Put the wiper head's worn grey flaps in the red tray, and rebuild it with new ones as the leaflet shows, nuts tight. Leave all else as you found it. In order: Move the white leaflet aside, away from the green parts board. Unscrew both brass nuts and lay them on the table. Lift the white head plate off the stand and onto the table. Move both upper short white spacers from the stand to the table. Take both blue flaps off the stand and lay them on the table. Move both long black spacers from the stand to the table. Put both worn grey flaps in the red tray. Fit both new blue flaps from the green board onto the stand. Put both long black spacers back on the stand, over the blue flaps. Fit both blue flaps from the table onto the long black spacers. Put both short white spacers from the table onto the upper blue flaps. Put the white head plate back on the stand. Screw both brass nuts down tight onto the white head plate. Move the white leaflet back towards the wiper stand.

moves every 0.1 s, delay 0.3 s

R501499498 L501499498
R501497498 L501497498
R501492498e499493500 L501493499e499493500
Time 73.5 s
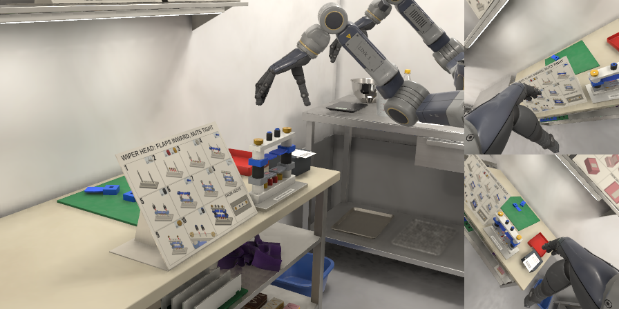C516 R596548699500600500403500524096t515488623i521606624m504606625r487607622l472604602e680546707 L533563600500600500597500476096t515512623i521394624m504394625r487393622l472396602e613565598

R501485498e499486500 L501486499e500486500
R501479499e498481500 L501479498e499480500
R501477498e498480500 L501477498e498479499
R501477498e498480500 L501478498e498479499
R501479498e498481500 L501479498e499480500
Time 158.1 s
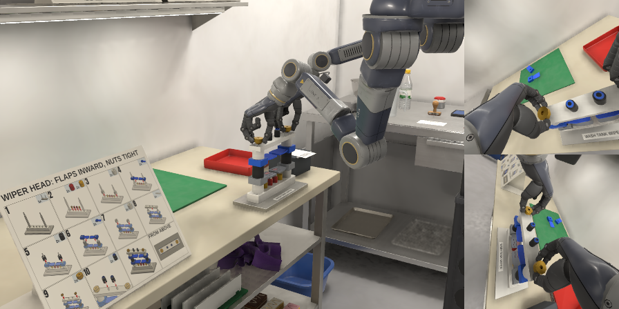C516 R545603692500600501407501463022t516529624i524565625m506566625r490542556l478542551e642532719 L520603654500600501596500473022t515473624i524435626m506436625r490458556l478459551e584592591

R500499499499453499500e454502490 L501499500499453500500
R500499499499469499500 L501499500499470500500
R500499498500488500500 L501499500500489500500
hold
Rt498510497i499495499m500494497r500501499
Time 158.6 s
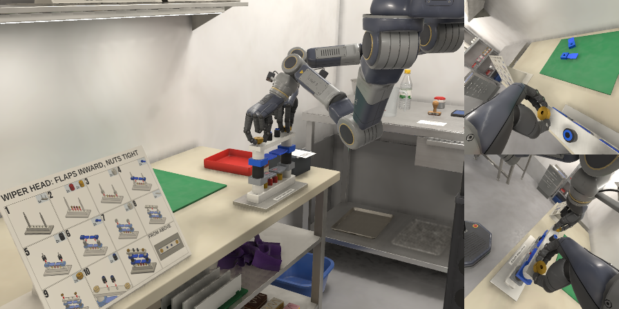C516 R545603692500600500455500411022t515529624i524565625m506566625r490542556l478542551e628543715 L520603654500600501590500544022t514473624i524435626m506436625r490458556l478459551e584581606

Rt499508498i499497500m500495498 L501499500499500499500t505485496i498509497r500499499
R500499499
R500499499500502500500t499505499i499498499m500497499 L501499500500503499500t502492498i499505499m500504499r500499500
R500499499500507500500t500501500i500499499m500499500 L501499500500508499500t500499500i500501500m500501500r500501500
R500499499500518500500t500499500i500501499m500501500e515500504 L501499500500519500500t499501500i501499500m500499500
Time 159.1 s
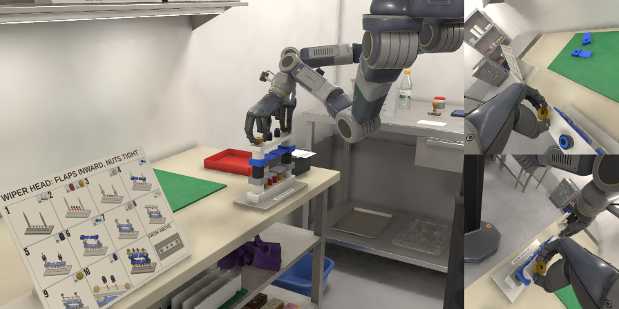C516 R545603692500600500473500404022t515528624i524565625m506566625r490543556l478542551e625543714 L520603654499600501580500559022t514473624i524435626m506436625r490458556l478459551e584579609

R500499499500535500500t500498500i500503500m500503500r500499500 L501500500500536500500t499503500i500498500m500497500
R501499499500545500500t500497500i500503500m500504500e537498507 L501500499500545500500t499504500i500496500m500496500
R501499498500544500500e531487507 L501499498500544500500i500496500
R501499498500540500500e519474507 L501499498500540500500t500501500
R500499498500536500500 L500500498500535501500i500498500m500498500r500500503l500501501
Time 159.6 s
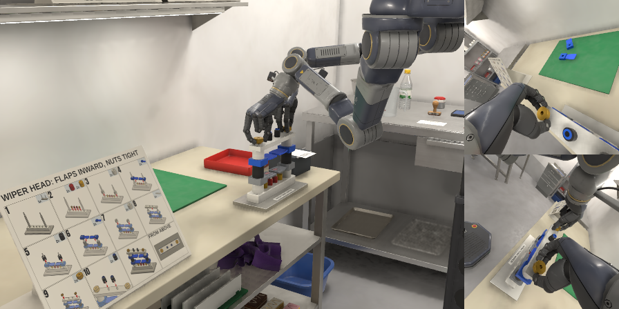C516 R545603692500600500445501416026t515526624i525567625m506567625r490543556l478542551e633543716 L520603654500600501595500533026t514474624i524434626m505433626r490458556l478459551e585584602

R499499498500531500500 L499500498500530501500i500499500r500501503l501503503
R500500498500528501500r500500501l500500501e495470502 L500500498500528500500t501500500l501502505
R501500498500528500500r500500503 L500500498500527500500r500501505l500500504
R501499498500529500500t500499500i499501501r500499503l501498505 L500500498500529500500m501500499l500500503
R500499498500531500500r500499507l501497505 L501499498500531500500
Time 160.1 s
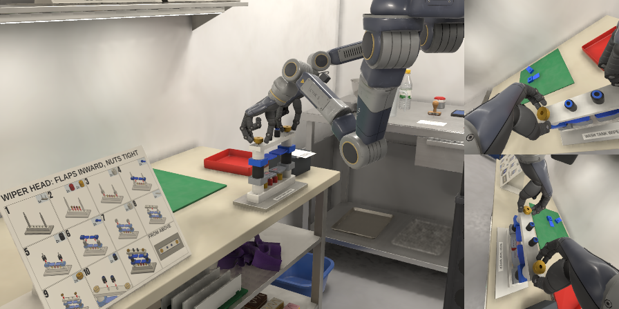C516 R545603692501600500404501474031t515524624i525569625m506570625r490542556l478542551e642531719 L520602654499600500592501462032t514477624i524429626m506430626r490459558l478460552e584592589

R500499498500532500500r500500504l501498505 L501499498500531500500r500500502l501500502
R499499499500537501500r500500503l500500503e481522496 L500500499500536500500r500500502e488496506
R499499499501546500500r500500502l500501503 L500500499500545499500r500500502l501500502
R499499499501551500500m501500500r500500502l500500502e456521488 L500499498500551500500r500500502l500500502
R499500499501553500500r500500502 L499499498501552500500
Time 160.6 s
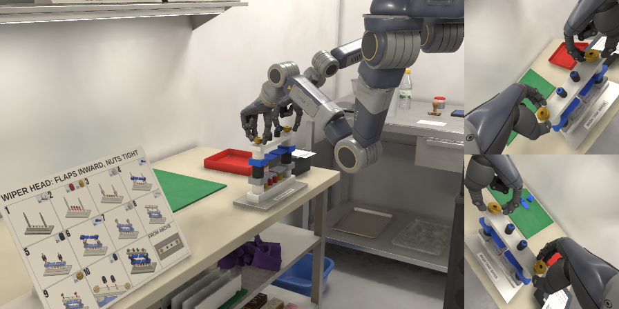C516 R546603692501600500404501529032t514523624i524570626m506570625r490541562l478539556e639530719 L521602654499600500557500418032t515477624i524429626m506430625r490460563l478461557e579594586

R500500499500553499500r500500502e452517480 L500499498501552500500r500500501
R501499498500553499500t501500500 L501499498500552500500
R502499498501553499500r500499501e457514474 L501499499500552500500
R503501498500552498500e461498477 L501499499500552500500
R502500498500538499500e471488484 L501499498500538500500
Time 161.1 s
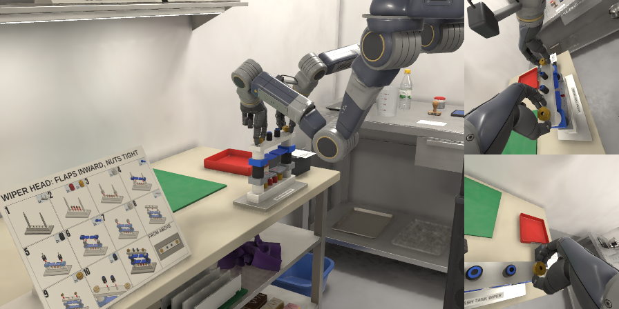C516 R545603692499600500457500590032t514523624i524570626m507570625r490541565l478539559e618542712 L520603654500600500478500402032t515477624i524429626m507430625r490460566l478461559e565587593

R501499499500517499500 L500499498500517500500
hold
R502499499500501500500
R502499499
R501499499t500501500i500498500m500499500 Lt500499500i500502500
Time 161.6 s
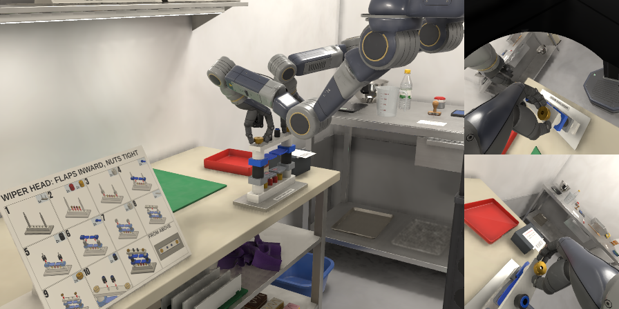C516 R545603692500600500539500592033t515523624i524570626m507570625r490540566l478539559e602542702 L520603654500600500412500452032t515477624i524429626m507430625r490460566l478461560e551575599

R500499499500499500500t500505500i500494500m500495500e498496500 Lt500495500i500506500m500504500
Re497493500 Li500506500
Rt500505500i500494500m500495500 L501499499t500495500i500507499m500504500
Rt500499500i500493500 L502498499500499500500t500501500i500502499m500504500
R501499499500499500500t500505499i500497499m500497499 Lm500505500
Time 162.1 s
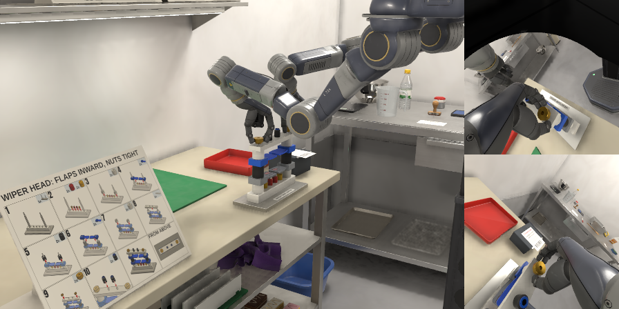C516 R545602692500600500540500592030t515524624i524568626m507569625r490540566l478539559e602541703 L520603654500600500412500452030t515476624i524431626m507430625r490460566l478461560e551575600

Rt501511497i499495498m499495498r500501498l501500498 L501499499500499500500
R501499498500496500500t501515496i499495497r500500497 L500499499501496500500t501493499i499502500m500500499
R501498498500493500500t501512497i499496498l501501497 L500499498501493500500t501487497i499505499m500501498r500500498l501500498
R501498499500479500500i499494498m500495498r500500497e511491510 L501498499500479501500t501487497m499503498r500500497
R501498500500460500500r500500497l501501498 L502498499500460500500i499506499l501500497
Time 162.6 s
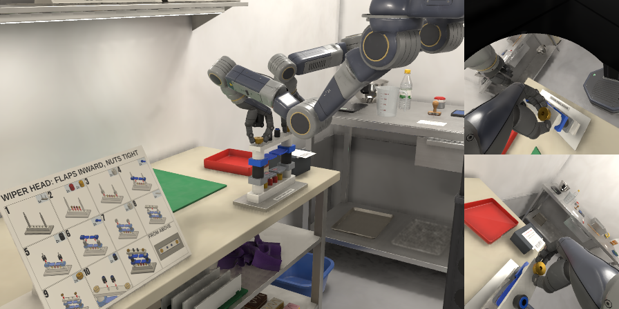C516 R545602692500600500539500592024t515526625i524564626m507565625r490540566l478539559e601540703 L520602654500600500413500451025t515476625i524435625m507436626r490460566l478461560e551575600

R501498500500449501500i499493499l500500498e533481523 L502498499500449500500t502490498i499507498r500500497
R501498499500446501500t500512497r500500497l500500498 L502498499500446500500m500504499r500500497l501500497
R501498499500446500500t500514497m500494498l500500498e545479522 L502499500500445500500t503488497i499507498m500505498
R501498500500445500500t500515496i499492498m500493498r500501497l500501498e547477518 L501499500500445500500t504486496i498507498r500500497l500500498
R501498499500447500500l500501498 L501498499500447500500t504485496i498507498m500505498l500500498
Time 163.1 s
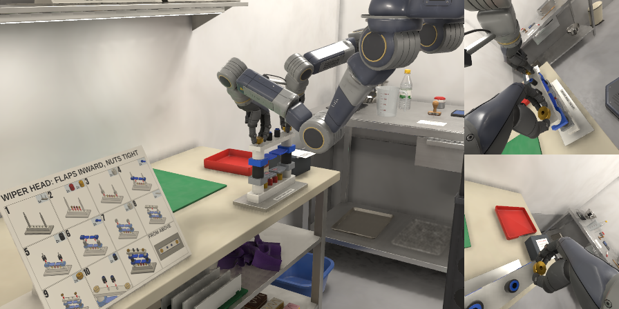C516 R545602692500600500485500599023t516527624i524563625m506565625r490540561l479540555e611535710 L520602654500600500451500413022t514473624i524435626m506435625r490460563l479461557e561584595

R502498499499450500500r500501498l500501498e535477507 L502498499500450500500r500499497l500500498
R501498499499456500500m500493497 L502498500500456500500i499509497l500499498
R501498500499467501500 L501497500500467501500
R501498500499475501500i498492497r499501499e502479498 L501498500500475501500e510497505
R501498500499478500500 L502498500500477501500i498508498r500499499l500499499
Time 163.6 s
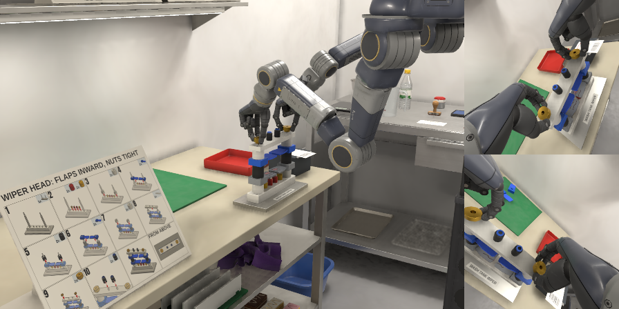C516 R545602692501600500408501539022t516528624i525564626m506565626r490541558l478541552e633523718 L520602654500600500549500413022t514472624i524435625m506435625r490460559l479461553e578593586

R500499500500479500500 L502497500500478500500
R500499500500478500500e510525504 L501497500500477500500
R500499500499475500500e516549505 L501498500500475500500r499499499l500499499
R500499500499473500500e511557501 L502498500499474500500
R500499500499473500500e504551497 L501500500499473500500
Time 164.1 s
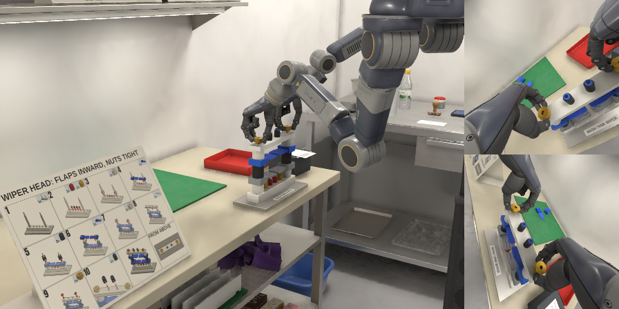C516 R545602692501600501401501487022t515528624i524564625m506565625r490542556l478541551e636513718 L520602654500600501586501449022t514472624i524435625m506435625r490459557l478459552e583593588

R500499499499468500500e493547493 L501500500500468499500
R500499499500458500500e475538490 L501500499500458499500
R500499500500450499500 L501500499500450499500
R500500499500446499500 L501499500500447500500
R500498499499454499500e451493488 L500498499499455500500
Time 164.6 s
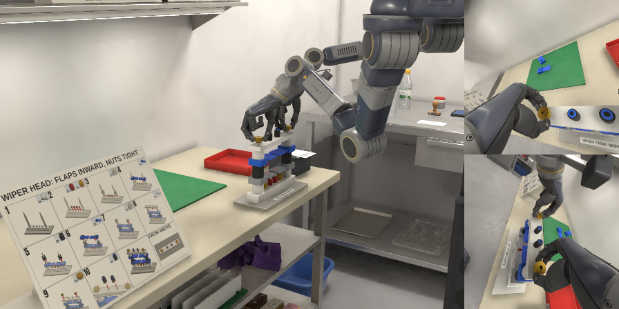C516 R545602692500600500421500439022t515528624i524564625m506565625r490542556l478541551e640539718 L520601654500600501600500500022t515472624i523434626m506436624r490458556l478458551e585589596

R500496499499475499500 L501496499499475499500
R500493498 L501494499e501489510
R501489498 L501491499e504492507
R501489499500509500500 L502491499500509500500t501488497i499509498m500504499r500499500e510498502
R500495498500530500500 L501496498500530500500t500491498i500507498m500503499e517515487
